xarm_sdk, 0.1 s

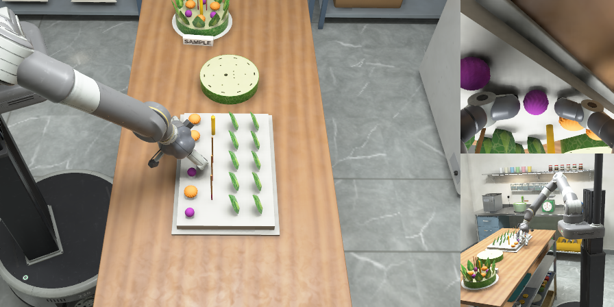R 476 -328 39, 44 16 -88, -29 96 3, 36, tips 0 -30 158, 30 124 157, 0 29 160, -30 125 157. Base. Camera 183 -1234 1293, 25 55 -80, 92 -40 1
arm.set_servo_cartesian([476.0, -327.8, 39.1, 178.2, 28.0, -164.2])
arm.set_gripper_position(198)
arm.move_thumb(0.0, -30.3, 157.7)
arm.move_index(30.3, 124.4, 157.1)
arm.move_middle(0.0, 28.5, 159.6)
arm.move_ring(-30.3, 124.5, 157.0)
base.move(0.0, 0.0, 0.0)

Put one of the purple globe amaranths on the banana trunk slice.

arm.set_servo_cartesian([475.1, -328.0, 35.9, 178.2, 27.9, -164.3])
arm.set_gripper_position(197)
arm.move_thumb(0.0, -30.7, 157.7)
arm.move_index(30.3, 124.4, 157.2)
arm.move_middle(0.0, 28.0, 159.8)
arm.move_ring(-30.3, 125.0, 156.3)
